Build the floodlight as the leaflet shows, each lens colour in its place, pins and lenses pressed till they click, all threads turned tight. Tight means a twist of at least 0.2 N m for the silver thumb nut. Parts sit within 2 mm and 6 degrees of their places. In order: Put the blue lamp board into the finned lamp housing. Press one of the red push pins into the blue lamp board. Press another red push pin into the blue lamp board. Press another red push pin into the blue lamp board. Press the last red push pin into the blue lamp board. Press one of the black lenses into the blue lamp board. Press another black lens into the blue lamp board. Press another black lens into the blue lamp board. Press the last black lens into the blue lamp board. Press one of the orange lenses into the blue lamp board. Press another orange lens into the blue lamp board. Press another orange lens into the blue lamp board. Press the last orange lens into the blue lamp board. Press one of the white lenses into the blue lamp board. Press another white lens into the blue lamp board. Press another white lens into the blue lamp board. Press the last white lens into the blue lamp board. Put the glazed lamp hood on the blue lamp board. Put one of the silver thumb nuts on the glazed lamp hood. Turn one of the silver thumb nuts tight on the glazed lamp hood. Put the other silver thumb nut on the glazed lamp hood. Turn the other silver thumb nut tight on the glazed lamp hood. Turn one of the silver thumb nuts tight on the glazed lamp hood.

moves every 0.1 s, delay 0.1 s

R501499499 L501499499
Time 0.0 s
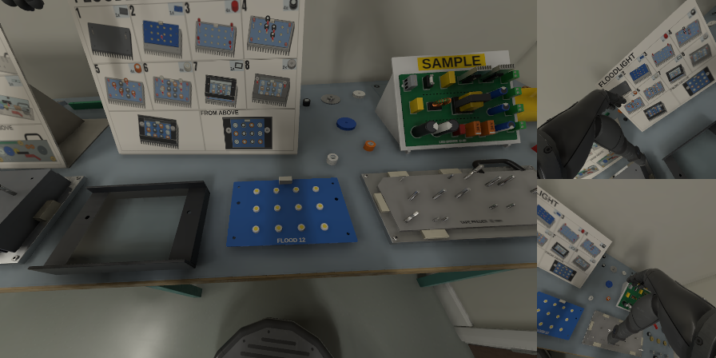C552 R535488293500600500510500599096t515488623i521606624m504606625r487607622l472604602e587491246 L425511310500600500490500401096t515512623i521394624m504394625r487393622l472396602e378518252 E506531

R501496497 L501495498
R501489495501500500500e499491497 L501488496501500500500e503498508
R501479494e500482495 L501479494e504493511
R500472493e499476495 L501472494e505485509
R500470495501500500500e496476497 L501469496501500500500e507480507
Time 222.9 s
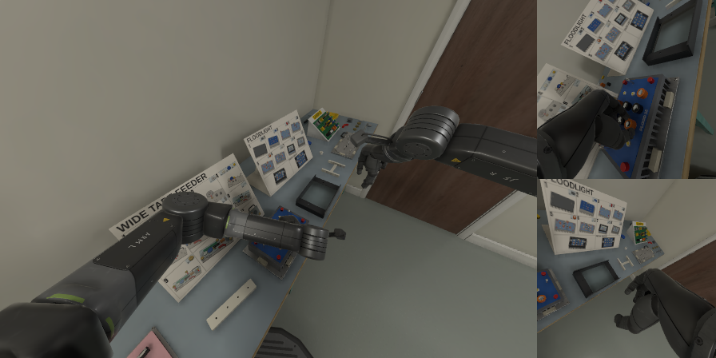C542 R568593348500600500513500599027t515517624i515576626m507543574r490541566l479539560e624550271 L515650332483598506521509403006t513468624i516438625m507455563r490457556l478458551e450592313 E504542

L500496499t503483495i502517494
L500497499t504484495i503516495
Lt503486496i502514496
Lt503486496i502513496
Lt502487496
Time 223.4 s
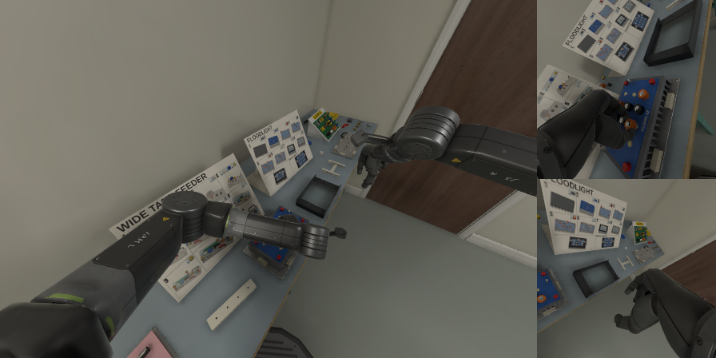C542 R568593348500600500513500599027t515517624i515576626m507543574r490541566l479539560e624550270 L515649332483598506521509403007t514469624i515438625m507455563r490457556l478458551e450591313 E504542

Lt502488496i502512496
L499500499t502488497
L500503499
L500505498t502488497i502511497
L500504498
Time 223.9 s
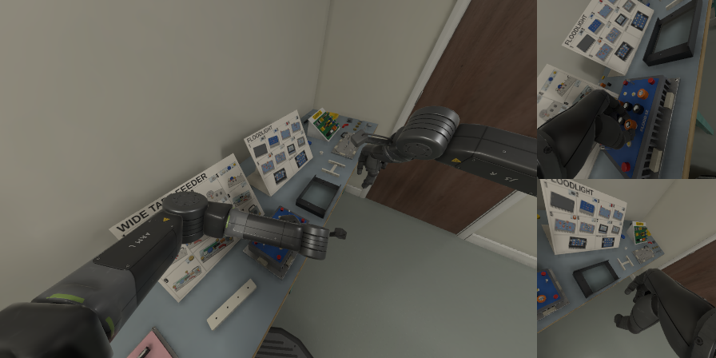C542 R568593348500600500513500599027t515517624i515576626m507543574r490541566l479539560e624550270 L515650332483598506521509403008t514469624i515438625m507455563r490457556l478458551e450592313 E504542

L500503499
hold
L499501499
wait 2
Lt501494499i500505499
Lt501500500i500501500
Lt500501500i500499500
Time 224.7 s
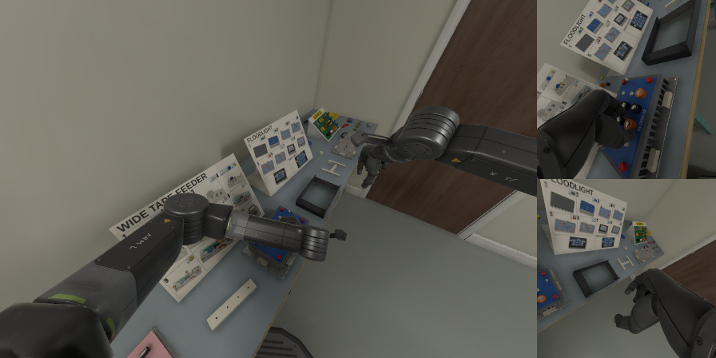C542 R568593348500600500513500599027t515517624i515576626m507543574r490541566l479539560e624550271 L516651332483598506520509403008t513469624i516437626m507455563r490457556l478458551e451593312 E504542

Lt500502500i500499500
Lt500502500i500498500
Lt500503500i500497500
Lt501506500i500496500m500501504r500500503l500502502
Lt502507500m500501506r500501504l501503503
Lm500500507r500502507l501502505
Lt502506501m500500506
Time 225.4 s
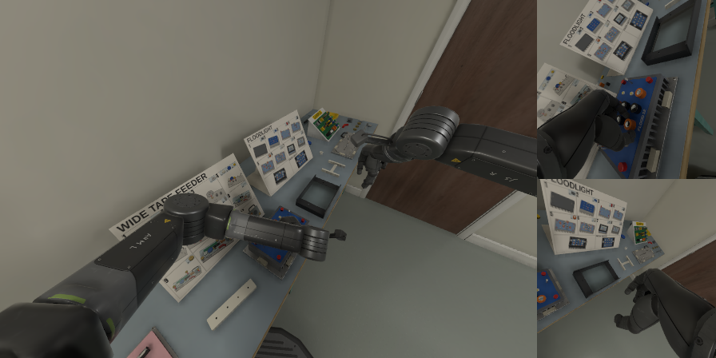C542 R568593348500600500513500599027t515517624i515576626m507543574r490541566l479539560e624550271 L516651332483598506521509403014t513473624i516432626m507456566r490458558l478460553e451593312 E504542

Lt502505501m500500502r500500503l500500503
L499499499t502505501m499500502r500500502
L499496499m499500502r500500502l500500502
L499491499500500499500t502504501i499500500
L498489499499500497500t500500501m500500502r500500502l500500502
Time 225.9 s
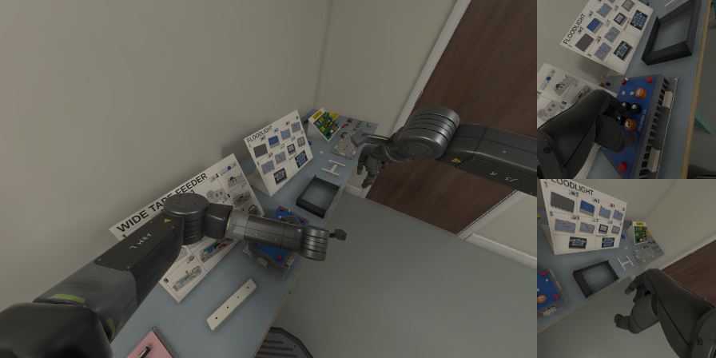C542 R568593348500600500513500599027t515517624i515576626m507543574r490541566l479539560e625550270 L516650332483598505521509403019t516478624i516431626m506456572r490459564l479461558e451593312 E504542

L498489500498500496500t499497500
L498493500498500496500
L498496500t499497499m500500501
Lr500501500
Lt500499500
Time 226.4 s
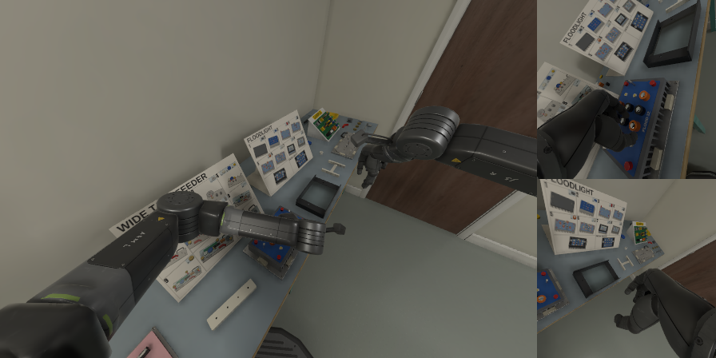C542 R568593348500600500513500599027t515517624i515576626m507543574r490541566l479539560e625550270 L515647332488599503521505402018t515476624i515431626m506456574r490459566l478461559e448592313 E504542

hold
L499498499500500499500t500498500i500505499
L498498499498500497500t500495500i500507500
L498497500497500496500
L498498500497501496500t500496500i501505500
L498499499498501496500t500496500i501507500
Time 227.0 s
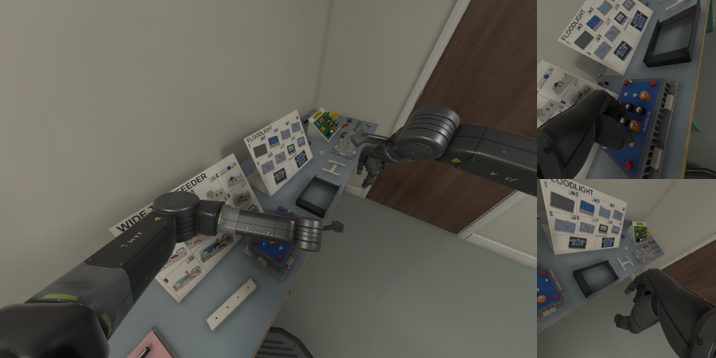C542 R568593348500600500513500599027t515517624i515576626m507543574r490541566l479539560e624550270 L515646332491600501521502402010t515471624i515436626m506457574r490460566l478461559e446592313 E504542

L498501499t500496500i501506500
L499502499t500496500
L500503499t500496500
L499504499t500496500
L499505499t500497499i500504499
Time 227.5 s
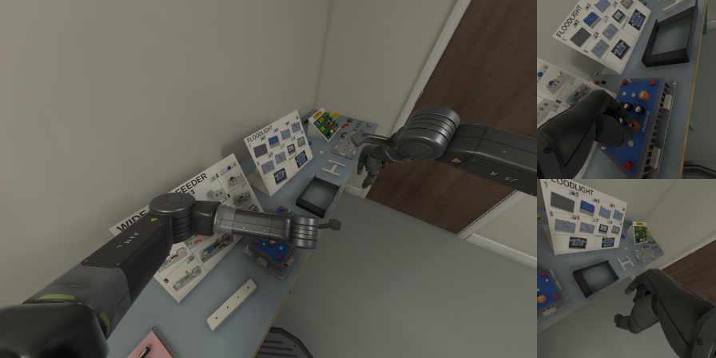C542 R569593348500600500513500599027t515517624i515576626m507543574r490541566l479539560e625550270 L515647332495600499520500402001t515466624i516443626m506456574r490460566l478461559e444592313 E504542

L499507499t500494498i501508497m500500498r500499498l501499498
L499509499t501490497i502513496m500500497r500500497e501502500
L498511498t501491497m500500497l501499497e501503499
L499511498m500500497r500500497e501503499
L499510497t501491497i502510496m500500497r500500497l500500498
